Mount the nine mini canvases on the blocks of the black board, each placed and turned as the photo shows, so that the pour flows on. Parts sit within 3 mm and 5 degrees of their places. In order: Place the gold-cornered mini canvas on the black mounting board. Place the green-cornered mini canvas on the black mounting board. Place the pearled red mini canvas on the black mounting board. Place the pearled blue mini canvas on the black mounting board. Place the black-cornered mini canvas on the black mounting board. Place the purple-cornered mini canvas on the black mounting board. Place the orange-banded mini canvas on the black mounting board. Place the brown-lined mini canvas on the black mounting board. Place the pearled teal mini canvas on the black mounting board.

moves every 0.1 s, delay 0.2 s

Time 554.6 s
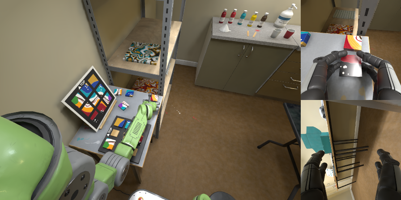C550 R553728195492536407503593536126t518426647i518574647m482574647r482426647e545638219 L499693396515567573598500479015t518518643i518487641m482467646r482533646e462639279 E520551

L494475478500489500500
L490478464500482500500
L486482453500476500500
L484485448501472500500i500499500r500498499
L483489446501470500500
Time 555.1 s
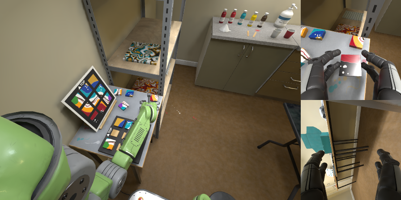C551 R553728195492536407503593536126t518426647i518574647m482574647r482426647e545638219 L495682384501567574600500499051t518534646i518467647m482465647r482535647e460639270 E520551

L483493446500470501500m500502499
L483496446499470501500m500503499
L483497446500470500500r500498500
L483499446500470500500
L482501446499469501500m500503500r500497500
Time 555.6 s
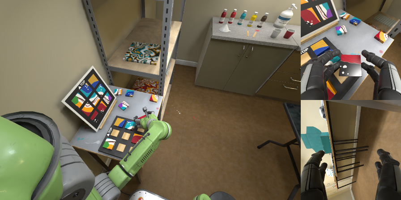C550 R553728195492536407503593536126t518426647i518574647m482574647r482426647e545638219 L485678355462566564586499551051t518534646i518466647m482465647r482535646e455638259 E520551

L482503446499469501500
L483505447499470501500
L485508454499474500500
L488510462499478500500
L491511473499484501500m500504499r500496499e501490501
